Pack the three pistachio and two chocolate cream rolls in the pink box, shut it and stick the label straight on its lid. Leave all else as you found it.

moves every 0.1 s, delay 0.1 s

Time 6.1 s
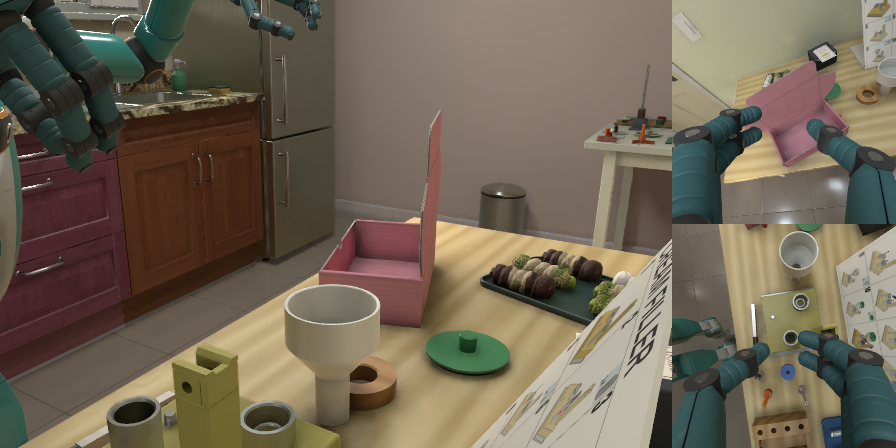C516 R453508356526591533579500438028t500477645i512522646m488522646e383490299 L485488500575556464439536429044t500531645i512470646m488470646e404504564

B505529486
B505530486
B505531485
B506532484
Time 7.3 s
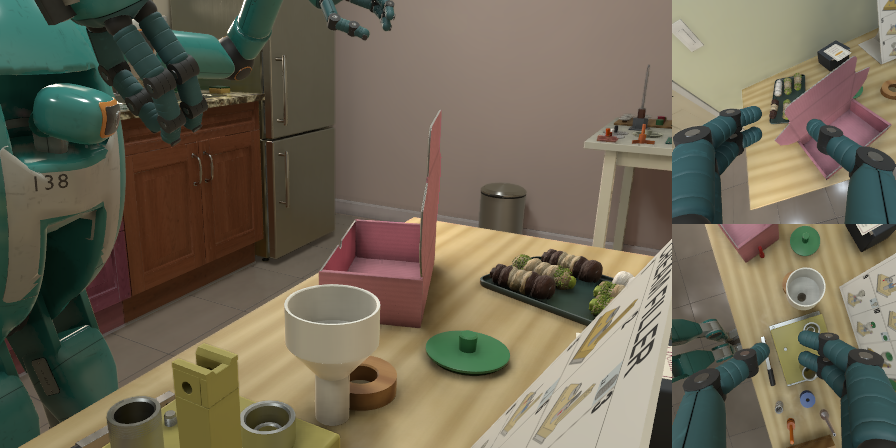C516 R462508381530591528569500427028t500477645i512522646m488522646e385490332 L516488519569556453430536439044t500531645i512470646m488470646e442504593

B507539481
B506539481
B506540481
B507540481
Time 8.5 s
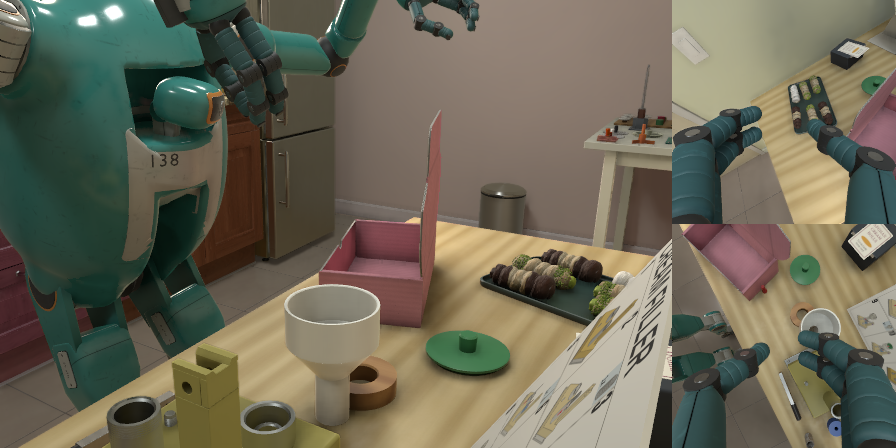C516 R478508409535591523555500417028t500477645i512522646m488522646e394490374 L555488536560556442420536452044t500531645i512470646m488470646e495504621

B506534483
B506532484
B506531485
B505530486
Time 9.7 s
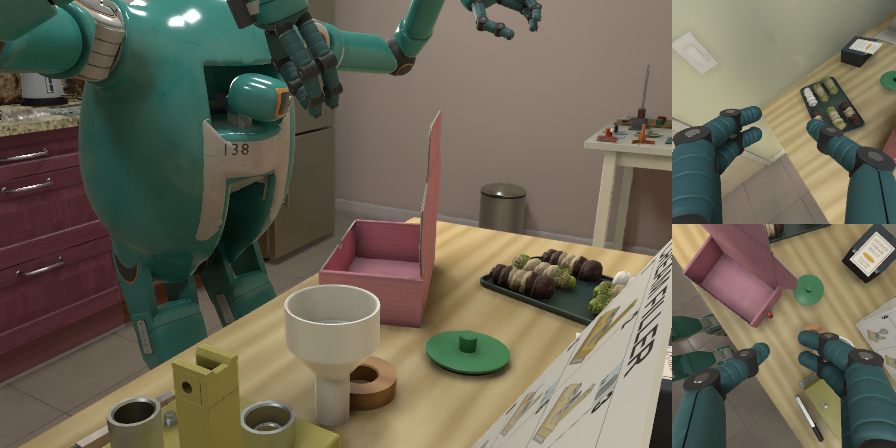C516 R493508427536591518545500411028t500477645i512522646m488522646e405490403 L584488543552556435415535462044t500531645i512470646m488470646e536504635

B502514493
B502511494
B502509496
B501508497
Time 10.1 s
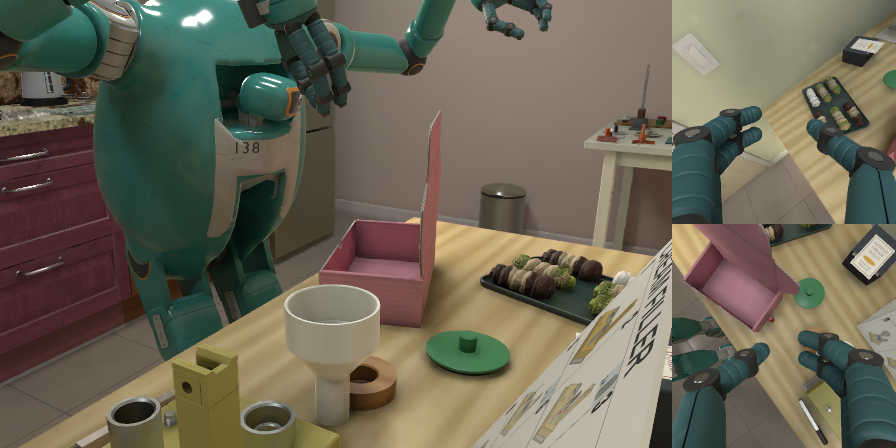C516 R495508429537591517543500410028t500477645i512522646m488522646e408490409 L589488544551556434414535464044t500531645i512470646m488470646e544504637

B501506497
hold
B500501499
R499500499
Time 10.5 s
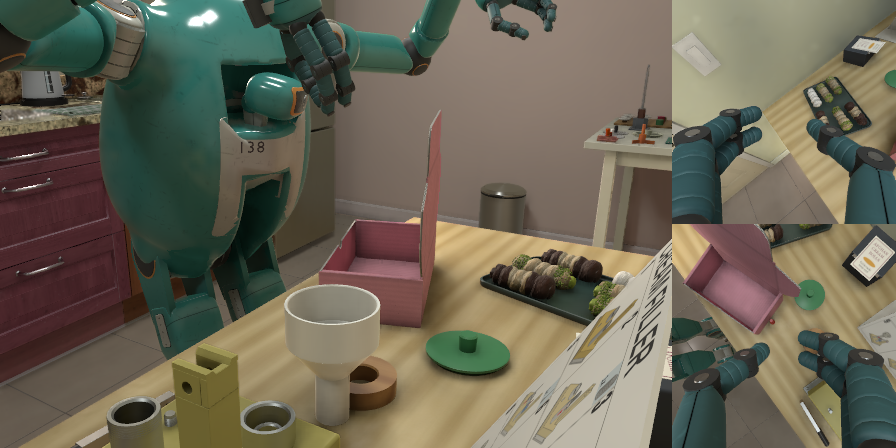C516 R496508430537591517542500409028t500477645i512522646m488522646e408490410 L590488544550556434414535464044t500531645i512470646m488470646e546504637

hold
hold
hold
hold
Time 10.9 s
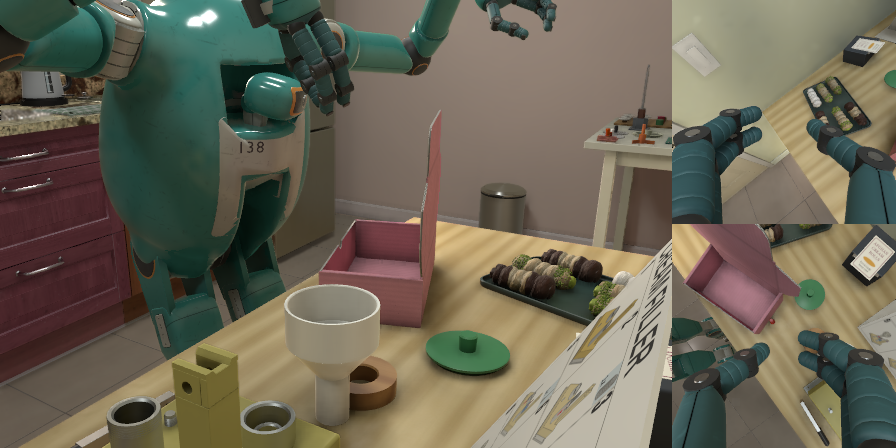C516 R495508430537591517542500409028t500477645i512522646m488522646e408490410 L590488544550556434414536464044t500531645i512470646m488470646e546504637

hold
L500500499
L500501498500500501500
L500502495
L499503493499501502500e504502495
L498505490498502503500e505506494
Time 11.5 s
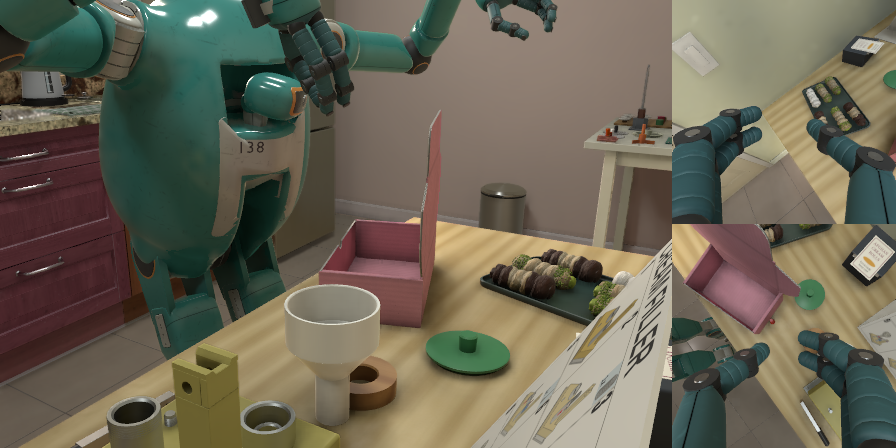C516 R495508430537591517542500409028t500477645i512522646m488522646e408490410 L590489543550556434413535464044t500531645i512470646m488470646e546503637

L499506488498502503500e506503492
L498506486499501504500e507501492
L497506484499501505500e508500491
L497508482499502505500e508500491
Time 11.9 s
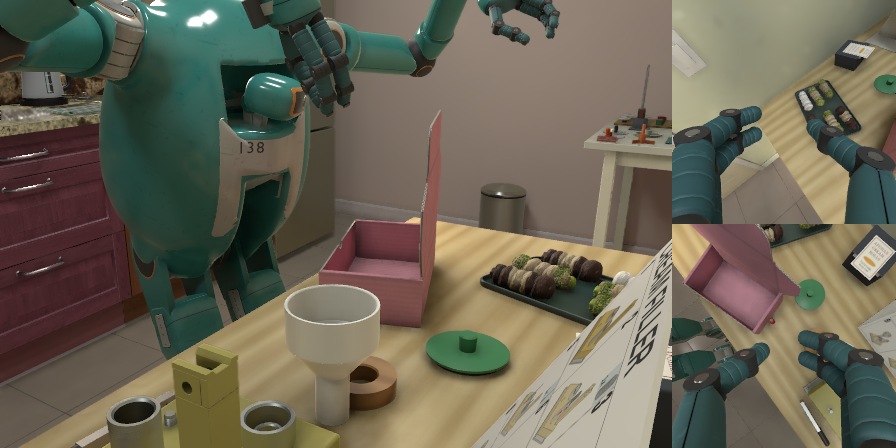C516 R495508430537591517542500409028t500477645i512522646m488522646e408490410 L589491538545557431411529465044t500531645i512470646m488470646e549504634

L496509479498502506500e510501487
L495508477498502506500e510500487
L494509476499503506500e510499487
L493510475499503506500e511499484
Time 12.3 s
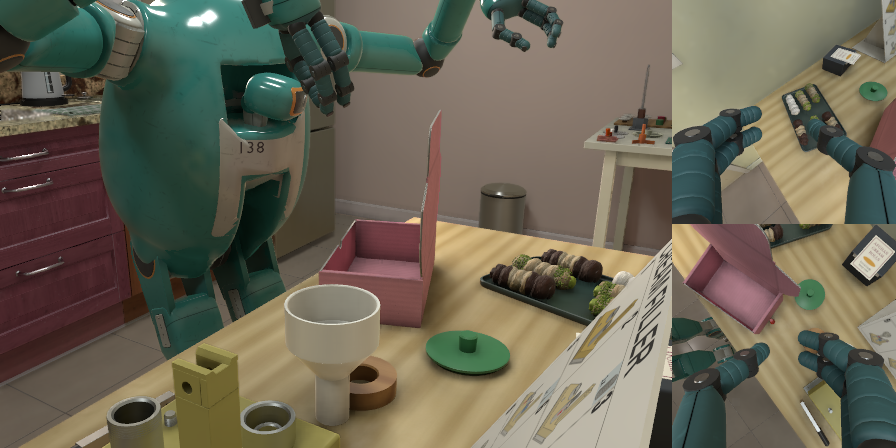C516 R495508430537591517542500409028t500477645i512522646m488522646e408489410 L587495527537560429407519468044t500531645i512470646m488470646e554504627

L492510474500502507500e512498483
L491511474500502507500
L490510474500502507500
L489511473501502507500
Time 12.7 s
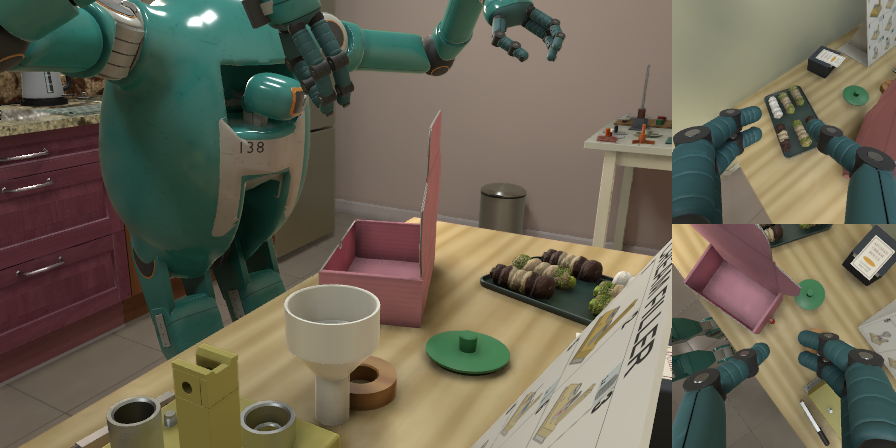C516 R495508430537591517542500409028t500477645i512522646m488522646e408490410 L583500516528563428405510471044t500531645i512470646m488470646e559502620

L488511473502502507500e511491481
L488511474502502507500e510489482
L489511476502501506500e509489482
L489511477503500506500e508486483
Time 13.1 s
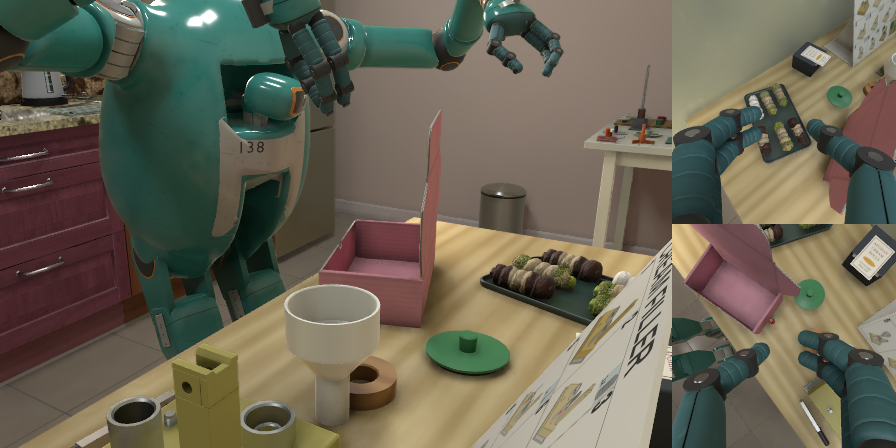C516 R495508430537591517542500409028t500477645i512522646m488522646e408490410 L578504505520567429403501474044t500531645i512470646m488470646e563499613

L489510479503500505500e507485483
L489511480504499505500e507486483
L491513482504498505500e506484483
L493510485504498503500e504481485
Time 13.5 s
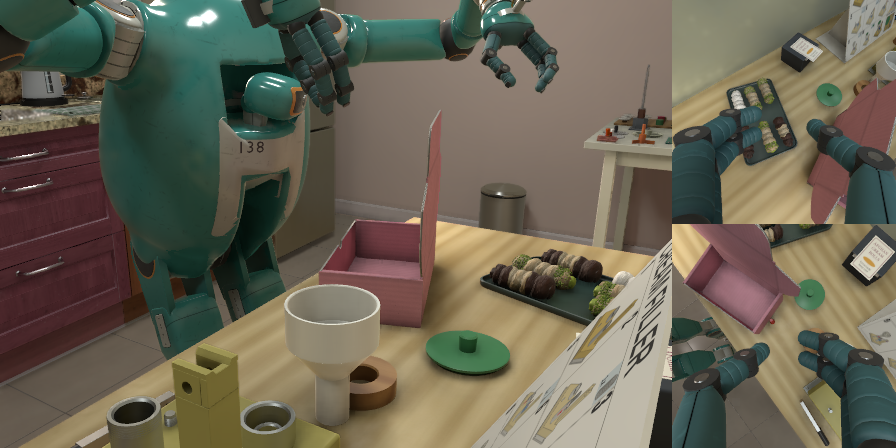C516 R495509430537591517542500409028t500477645i512522646m488522646e408490410 L573510495515572433404495473044t500531645i512470646m488470646e567493605

L494511488505498503500e503481486
L495510489505497503500e502480486
L497510491505496502500e502482488
L499509494504495502500e500481489
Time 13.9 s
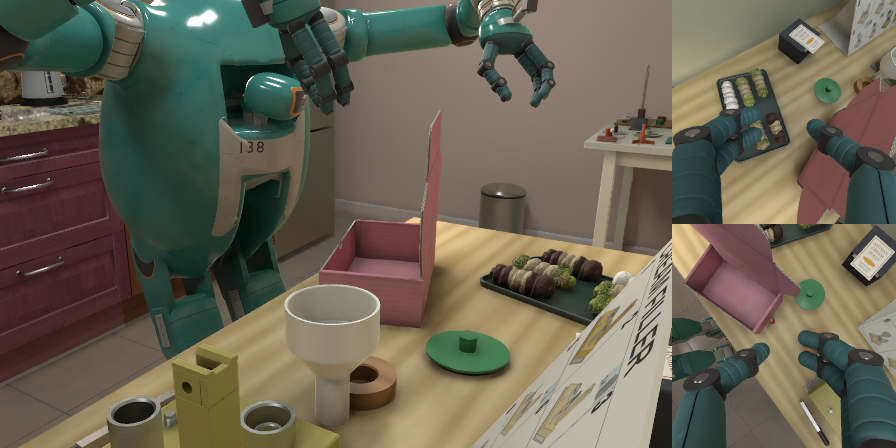C516 R495508430537591517542500409028t500477645i512522646m488522646e408489410 L570514490514578439405492469044t500531645i512470646m488470646e568484599

L501509496504495502500e499481491
L503505498504494501500e498479492
L504508500505494501500e498481492
L506506501504494500500e497481494
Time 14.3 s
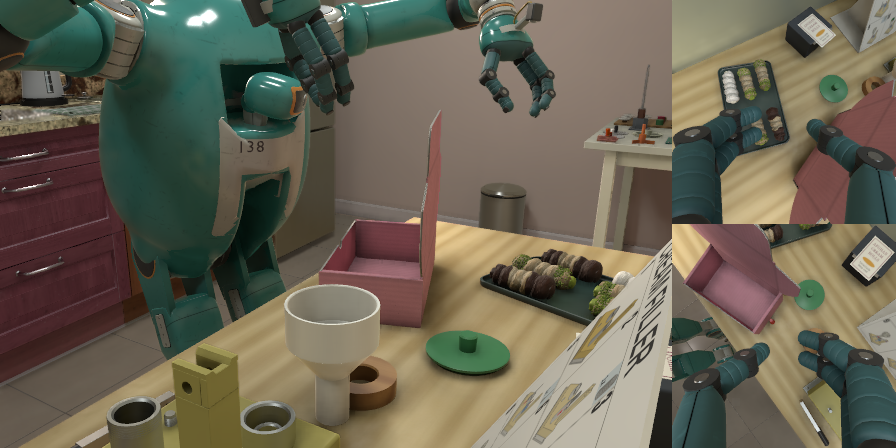C516 R495508430537591517542500409028t500477645i512522646m488522646e408489410 L570518488516582445408492461044t500531645i512470646m488470646e568476594

L507504502503494499500e497484495
L508504504503493499500e497485496
L509503505503493500500e496484497
L509501505502494500500e495484498
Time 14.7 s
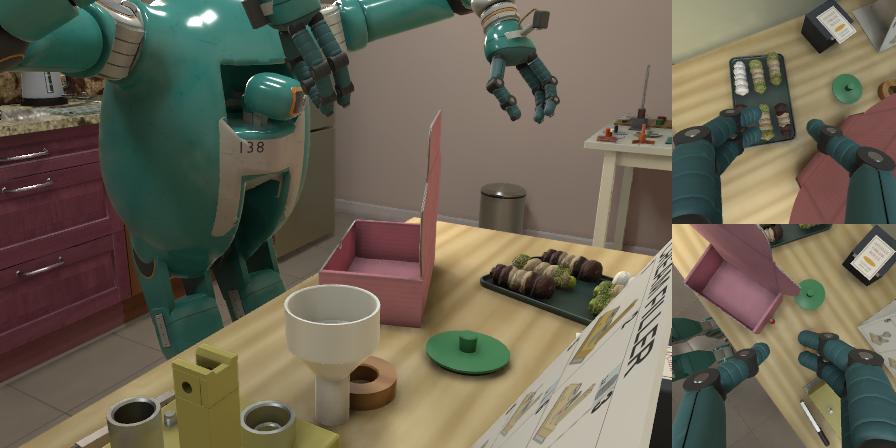C516 R495509430537591517542500409028t500477645i512522646m488522646e408490410 L573521489522585452412495452044t500531645i512470646m488470646e566468592

L508500505502494499500e496487498
L508501506502494499500e496488498
L508502505502495499500e497491499
L508499505501496499500e496490500
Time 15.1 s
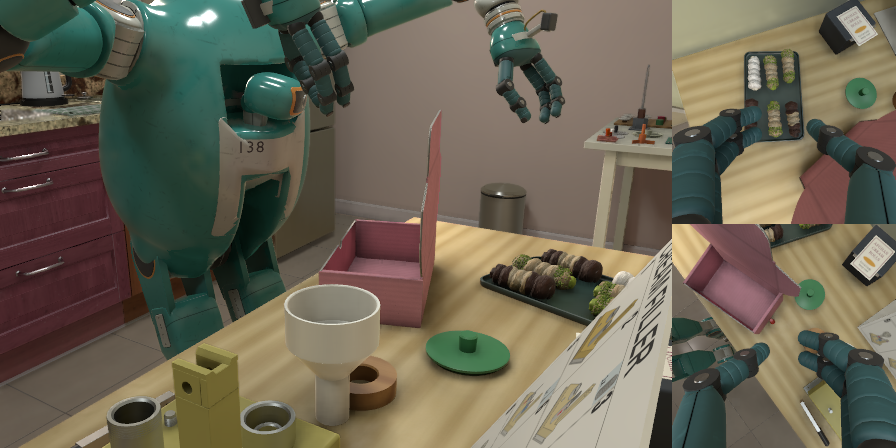C516 R495509430537591517542500409028t500477645i512522646m488522646e408490410 L577522491527586457417498444044t500531645i512470646m488470646e565462591

L506500505501496500500e497492500
L505499504501497500500e498495500
L504500503501497500500e498495500
L503499502500498499500e498495500
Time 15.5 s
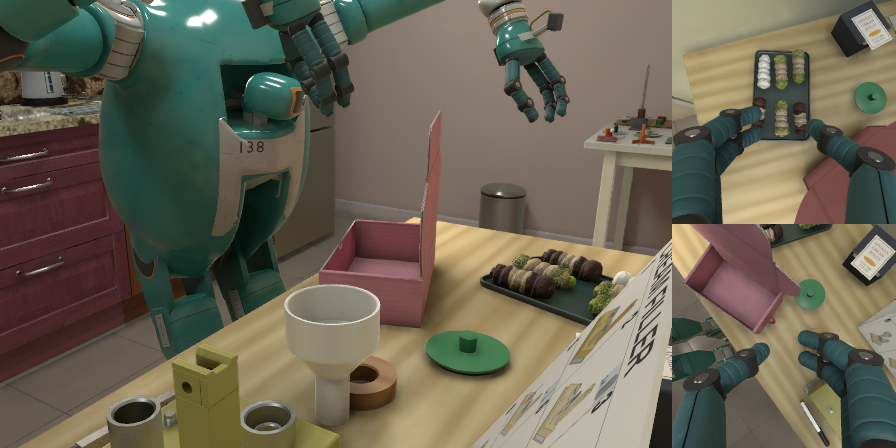C516 R495508430537591517542500409028t500477645i512522646m488522646e408489410 L581521494530587460421500439044t500531645i512470646m488470646e563458591

L502500501e499498500
L501501501
hold
hold
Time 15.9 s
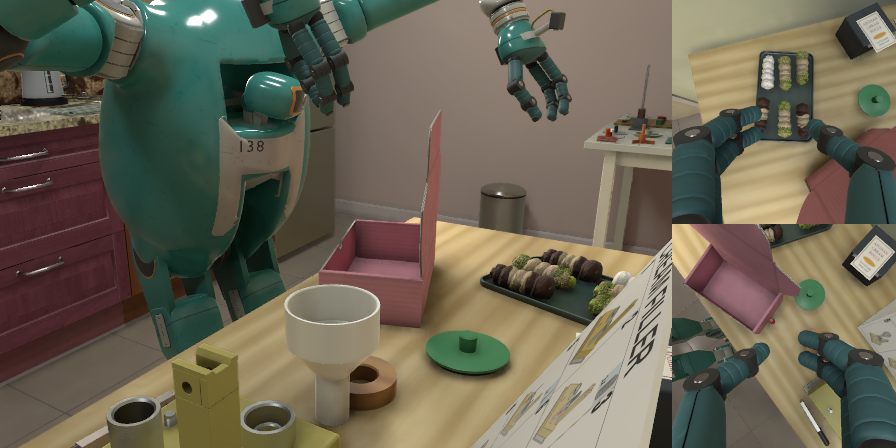C516 R495508430537591517542500409028t500477645i512522646m488522646e408489410 L582520494532586460422500438044t500531645i512470646m488470646e563458591

hold
L500516499
L500534498500499500500
L500546496499498499500
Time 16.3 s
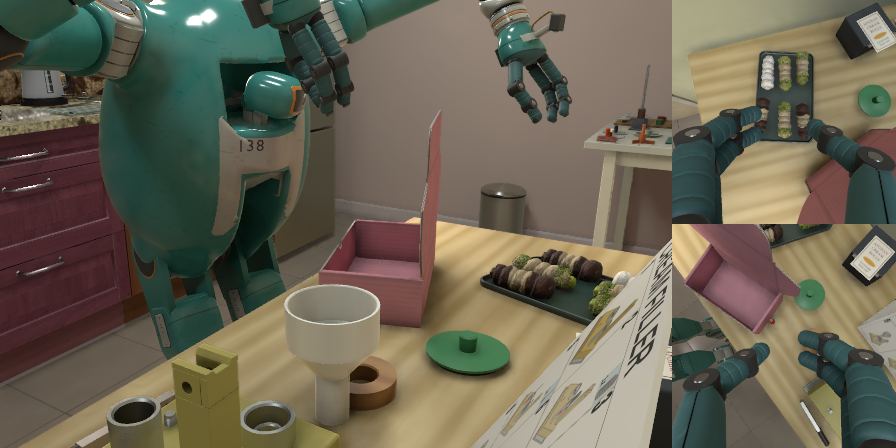C516 R495508430537591517542500409028t500477645i512522646m488522646e408489410 L582524494532586461422500438044t500531645i512470646m488470646e563459591

L501549495498498498500e508516486
L500552495498498499500e509520484
L500553494498498499500e509524482
L500552495498499498500e508526482
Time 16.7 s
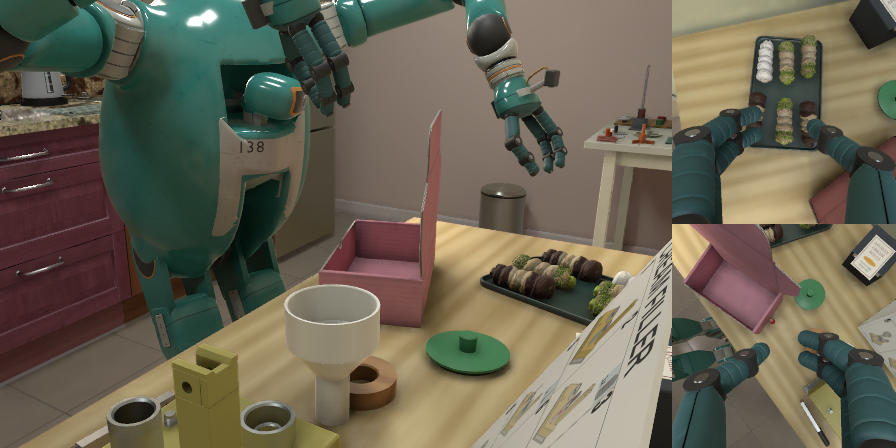C516 R495509430537591517542500409028t500477645i512522646m488522646e408490410 L582546492534585460424500435044t500531645i512470646m488470646e567467585

L500550497
L500544499
L501530499
L500516499
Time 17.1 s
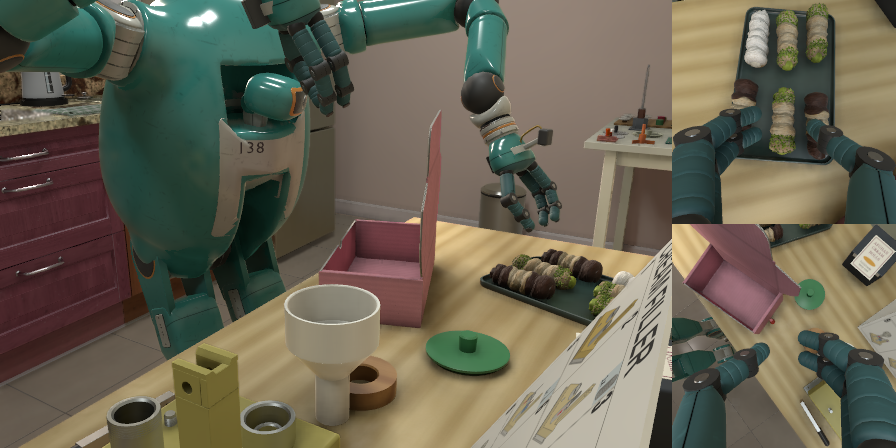C516 R495508430537591517542500409028t500477645i512522646m488522646e408490410 L581567491535584459424500435044t500531645i512470646m488470646e570478578

hold
hold
hold
L504511497500499500500
